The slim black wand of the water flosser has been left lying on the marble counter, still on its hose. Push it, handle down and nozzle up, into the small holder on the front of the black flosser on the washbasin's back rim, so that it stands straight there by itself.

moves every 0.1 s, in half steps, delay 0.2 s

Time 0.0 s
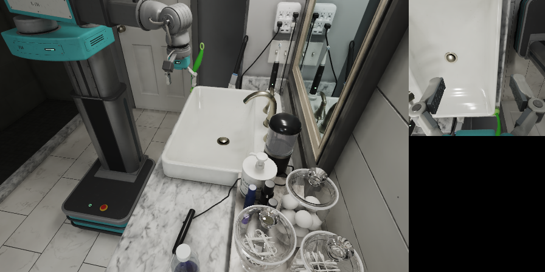C541 R481586416501600500402501519070e459538428

hold
R499500490501500496500
R500500475504498491500
R498498455505498486500
R499496436507498479500
R500494423509498473500
R499490413511496470500
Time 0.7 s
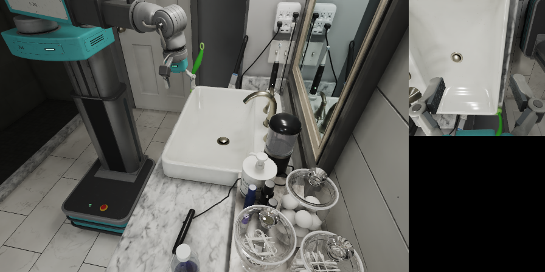C541 R481586408509600503402508518070e456538423

R499486411510496468500
R498482409510496468500
R498480409508496469500
R500476409508496469500
R500474409510498468500
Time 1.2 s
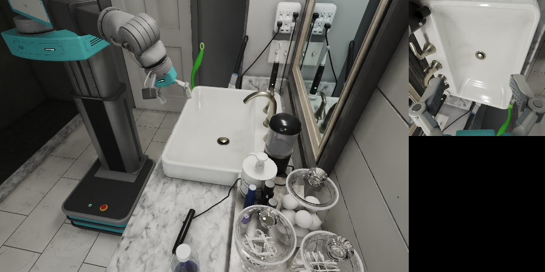C541 R480582384537592513408535516070e445538398

R499470411511498470500
R497468412510496468500
R499466413510496468500
R499466419509498473500
R499468428508498475500
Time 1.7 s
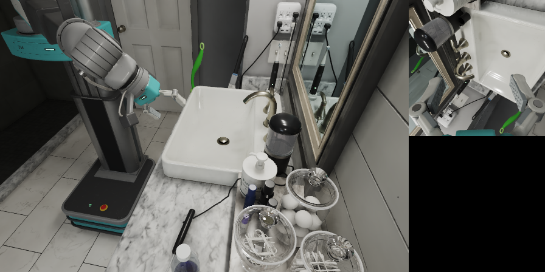C541 R480574359562575523421559518070e435538371

R499470442507498479500
R498478455506498484500
R499484467503498489500
R500488477502500491500
R501492487
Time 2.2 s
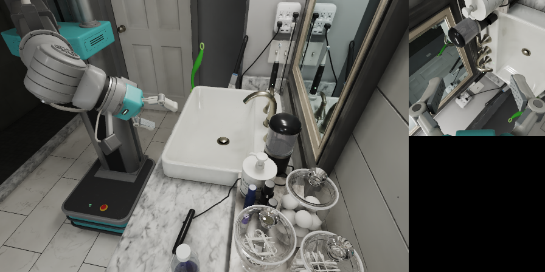C541 R479567342575560528434572521070e429537351

R499496496499500498500
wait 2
R500500500
R500502500
R500506500e502508499
R500514500e500516500
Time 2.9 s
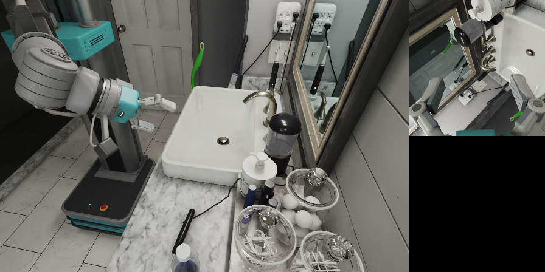C541 R479566340576558529436574521070e429537348

R500524500e499524498
R500530500e500530500
R500536500e500536500
R500542500e502540499
R500548500e502542499
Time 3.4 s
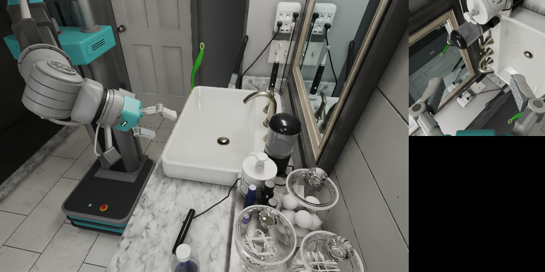C541 R479571340576558529436574521070e429542348

R500554500e504544501
R500554500e504542501
R500552500e502544499
R500550500e502542499
R501548502e500542500
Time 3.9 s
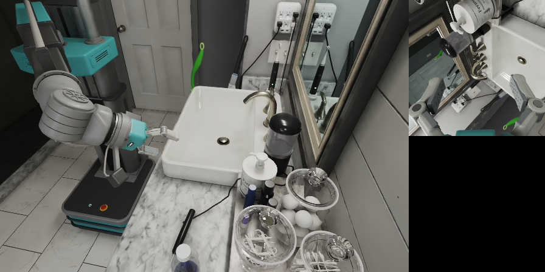C541 R479585340576559528435573521070e429554348

R501550502e502542499
R500550500e502544499
R500550500e501544498
R500550500e499544498
R500550500e502542499
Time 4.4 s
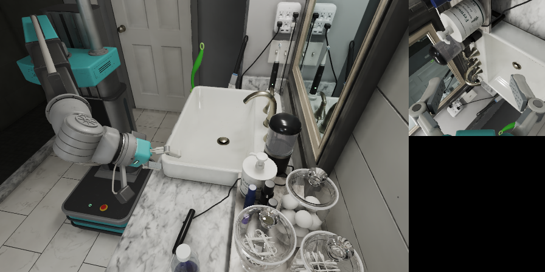C541 R479597340576559528435573521070e429567348

R500552500e502544499
R500548500e499542498
R500548500e499542498
R498550501e499544498
R498550501e500542500
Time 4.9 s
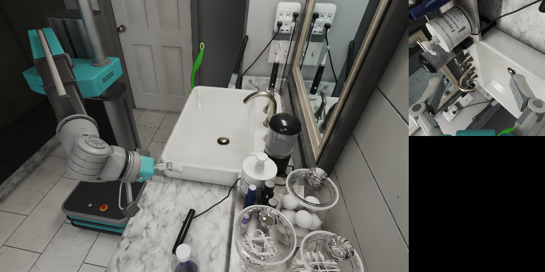C541 R479609340576559528435573521070e429579348

R500550500e502542499
R500550500e501542498
R500548500e501542498
R500550500e502542499
R500550500e502542499
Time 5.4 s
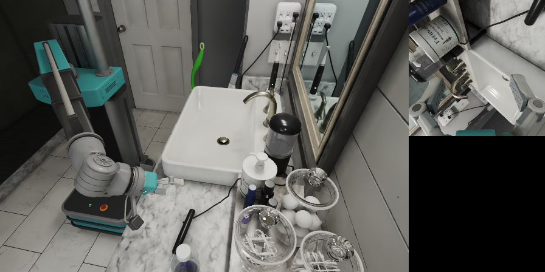C541 R479622340576559528435573521070e429592348

R500550500e502544499
R500550500e502542499
R500550500e502544499
R500550500e502542499
R500550500e500544500
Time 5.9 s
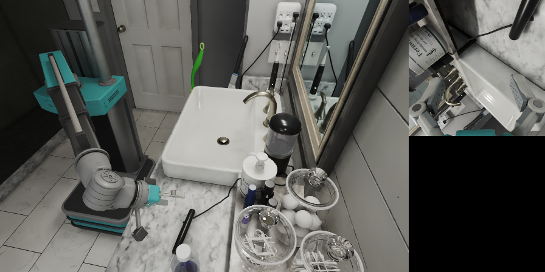C541 R479635340575559528435573520070e429604348

R500548500e499542498
R500548500e499542498
R500546500e499542498
R500540500e498544499
R498530501e498536499
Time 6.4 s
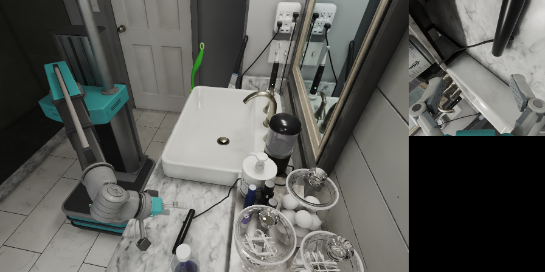C541 R479647340576559528435573521070e429617348

R498522501e498524499
R500512500e499514498
hold
hold
hold
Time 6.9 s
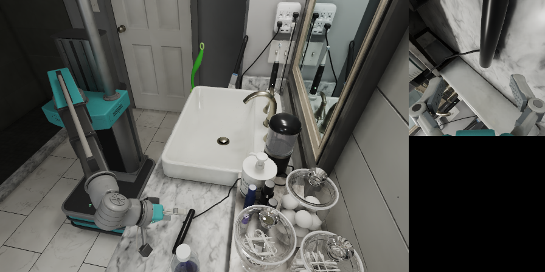C541 R479654340577558529436574521070e429625348

hold
R502508493504500507500
R507514486508500514500
R509520479512500522500
R509524479514498527500
R509524479514498529500
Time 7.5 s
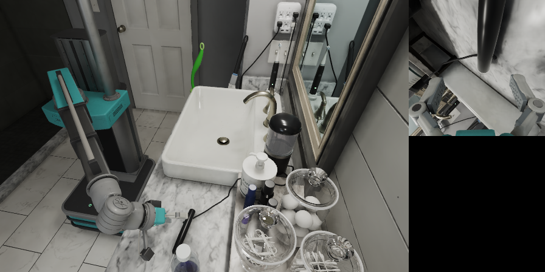C541 R480656338572562531431568524070e431625345

R509522481514500529500
R508518483514500529500
R507516486516498529500
R503514489516498529500
R502510493514500529485
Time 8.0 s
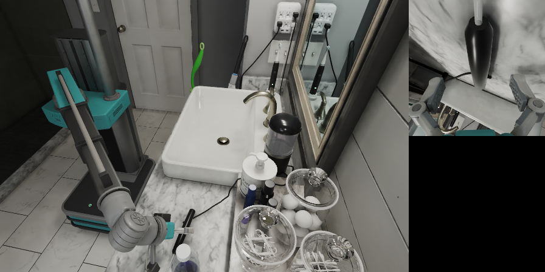C541 R482661332553574542415543531070e442625335

R501506496511500526500
R499504496510498522472
R499502498509498516500
R500500500505500511500
hold
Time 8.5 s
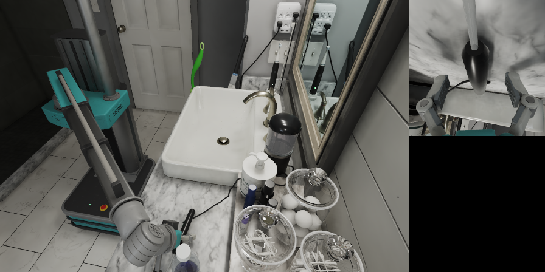C541 R483664331534579552408517534057e452625327

hold
R500500500500500500460
R500500500500500500460
R500500500500500500461
hold
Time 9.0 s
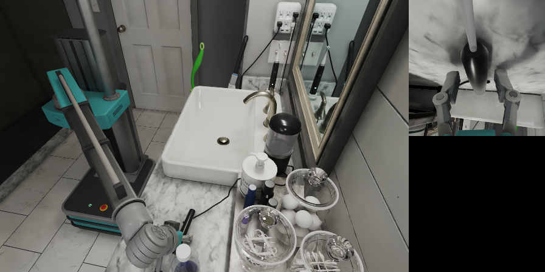C541 R482664331531579553407514534036e453625326

hold
hold
hold
hold
hold
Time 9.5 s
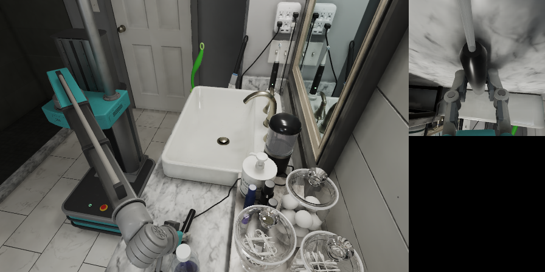C541 R482664331531579553407514534021e453625326

hold
R500496500
R500488500e500490500
R501476502e500478500
R501464502e500466500
R500452500e499458496
R500442500e496456493
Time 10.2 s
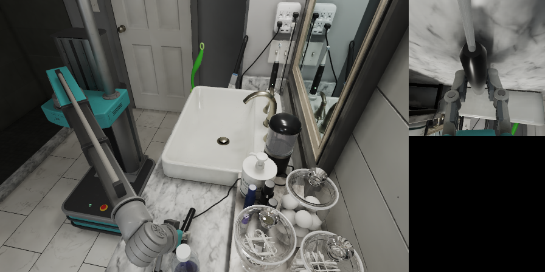C541 R483661331531579553407514534021e453623326

R500444500e496456495
R500446500e497458497
R500444500e497456497
R498446501e499458498
R500446500e499456498
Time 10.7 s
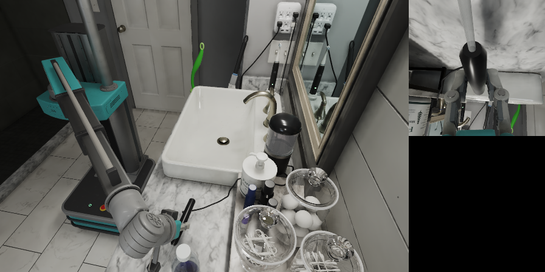C541 R483648331532578554407514535021e453610326

R500448500e500458500
R500448500e500458500
R501448502e500458500
R501446502e499456498
R500448500e499458498
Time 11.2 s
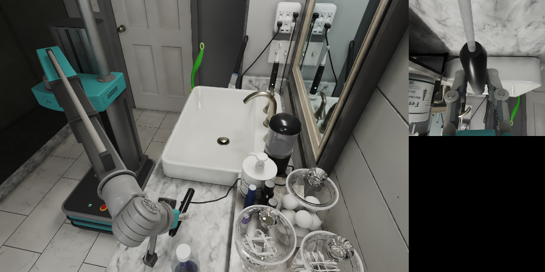C541 R483636330532578554407514535021e453598326

R500450500e500456500
R500460500e501458504
R500472500e501470504
hold
hold
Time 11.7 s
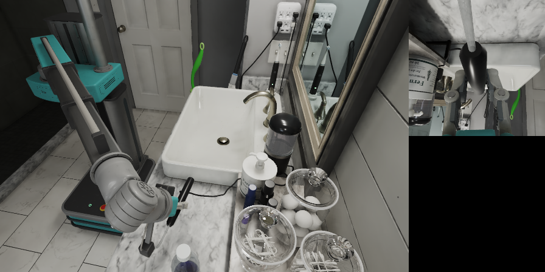C541 R483624331531579553407514535021e453586326

hold
hold
hold
R503498510498496494500
R505498519497492488500
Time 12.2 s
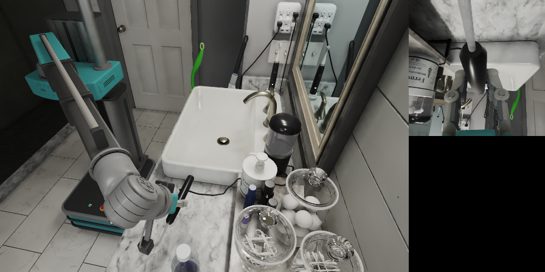C541 R483623331531579553407514534021e454584326

R508496531493490483500
R512494538490486480500
R515494546487482476500
R517494547486482473500
R518494545486482471500
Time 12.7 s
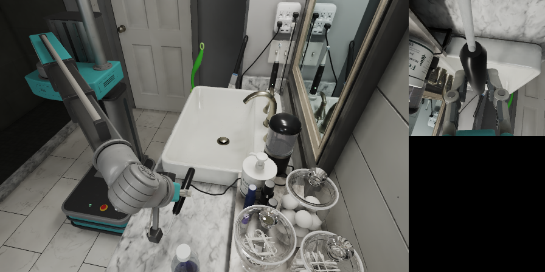C541 R485622338537577551407529524021e453584333

R518494545484482473500
R520492544482482474500
R520492542482484474500
R521494540481484474500
R523494539481484474500
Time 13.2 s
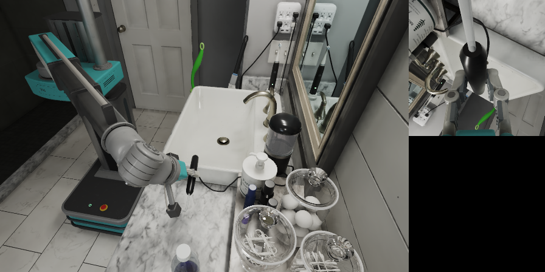C541 R491620350548574547416554502021e452584347

R525494537479484475500
R522494535479484475500
R524494535477484477500
R526494534475486478500
R525492531475486478500
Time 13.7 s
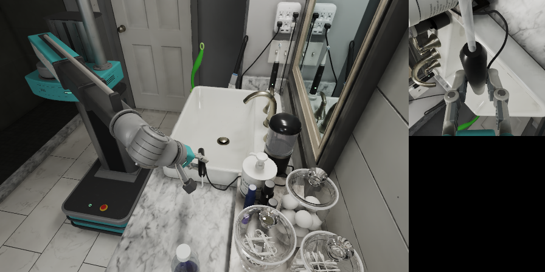C541 R497619361559570540432570477021e452584360

R525494531473486478500
R529494530474486480500
R528494528472486481500
R528494526472486481500
R528494526472488483500
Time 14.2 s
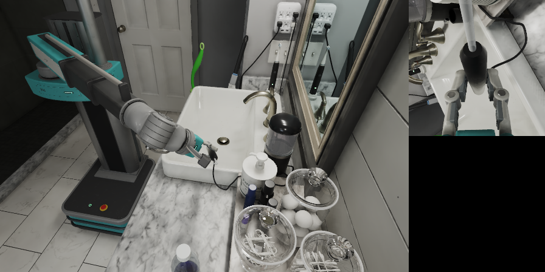C541 R505617369567567531451572451021e454584372

R529492523471488483500
R530492521469488484500
R530492521469488486500
R530492519468490488500
R532492518468490488500
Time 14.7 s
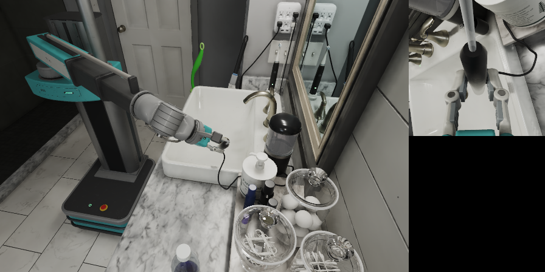C541 R513615376575563520469560426021e458584383

R532492518468490488500
R533494516466490489500
R533494514466490490500
R532494512467490492500
R534494511467490492500
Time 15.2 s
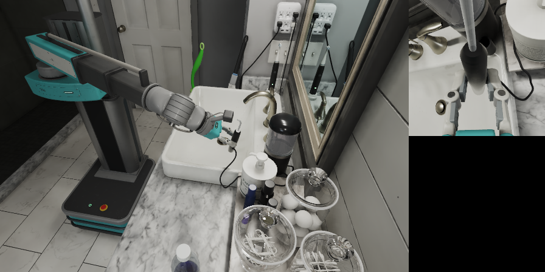C541 R522613380580560508482536408021e463584392

R532494512469492494500
R527494509474494495500
R522496506478496496500
R518498504482496496500
R511498503487498499500
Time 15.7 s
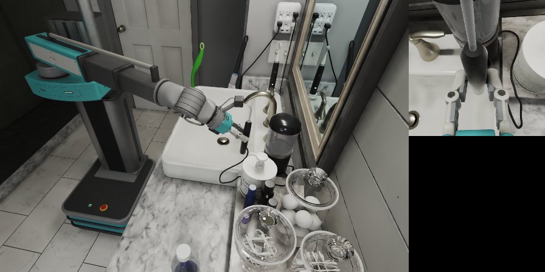C541 R531612383582557497491509401021e470584400

R507496502492498500500
hold
hold
R500500500
hold
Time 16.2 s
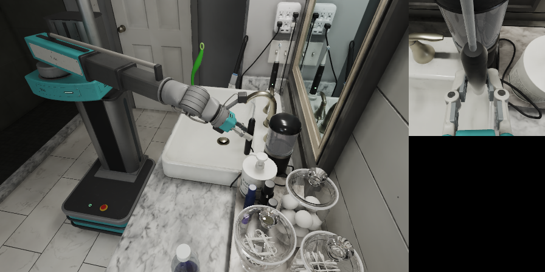C541 R533611384583556494493500400021e472584402

hold
R510500497
R519500495
R529500492498500501500
R531500492
R529500492
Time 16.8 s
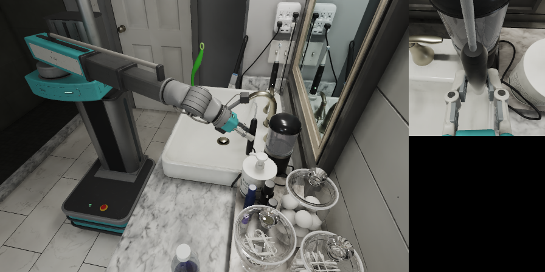C541 R535611383583556494493500400021e474584401

R525500493
R517500495
R512500497
hold
hold
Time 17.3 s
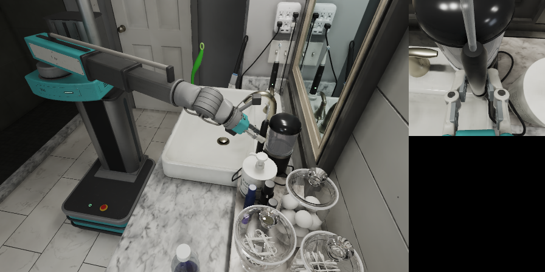C541 R542612381582556494493500400021e481584399

hold
R500504500
R500518500e500520500
R500534500e500534500
R500544500e500542500
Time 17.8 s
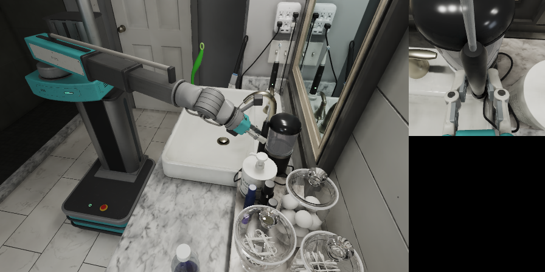C541 R543612381582556494493499400021e482584399

R500546500e500544500
R500542500e500542500
R502532499e500530500
hold
hold
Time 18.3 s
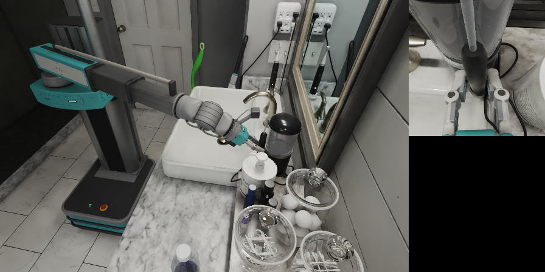C541 R543623381583556493493499400021e482595399

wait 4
R500502500
hold
hold
hold
R500504500
hold
hold
hold
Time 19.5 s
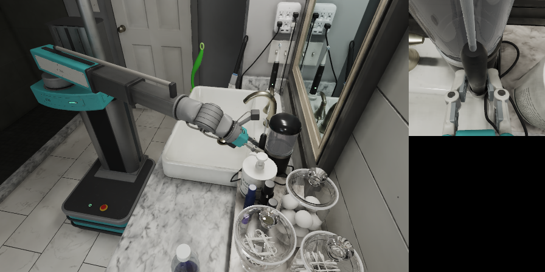C541 R543624381583556494493499400021e482597399

hold
R502500499
R502496499
hold
R501496502
hold
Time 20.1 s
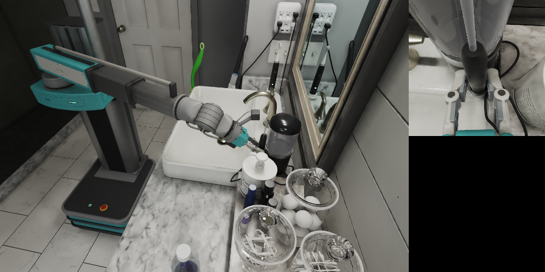C541 R543624381582556494493499400021e482596399

hold
R500498500499498498521
hold
R500498500500500500500
hold
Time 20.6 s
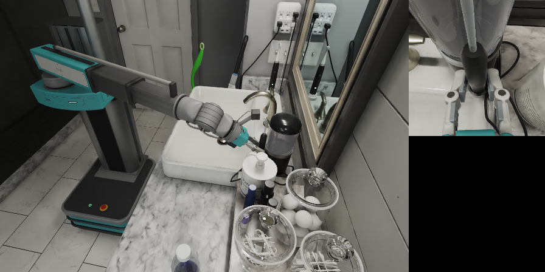C541 R543624381583556494493499400023e482596399

hold
hold
hold
R488498501
R471498502
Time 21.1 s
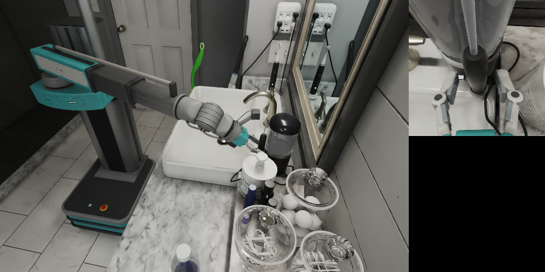C541 R543624381583556494493499400042e482596399

R449500503
R431500504
R423500506
R423500506
R439500504
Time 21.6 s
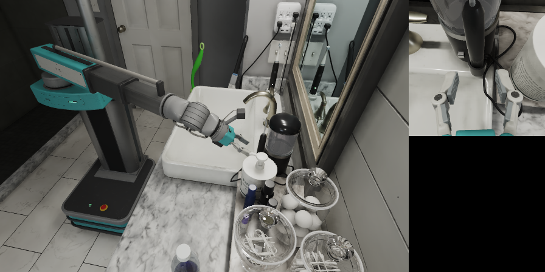C541 R531623382582556494493499400042e472596400

R457500503
R478500502
hold
hold
hold
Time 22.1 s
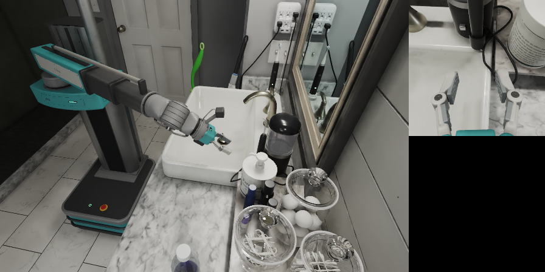C541 R518623383583556494493499400042e458596402

hold
hold
hold
hold
hold
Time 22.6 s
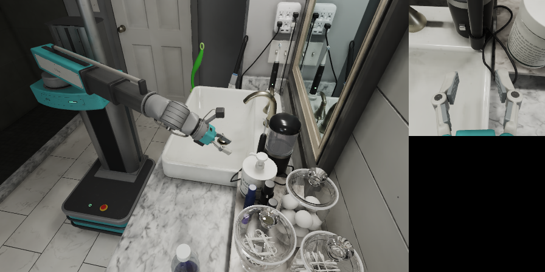C541 R518623383582556494493499400042e458596402

hold
hold
hold
hold
hold
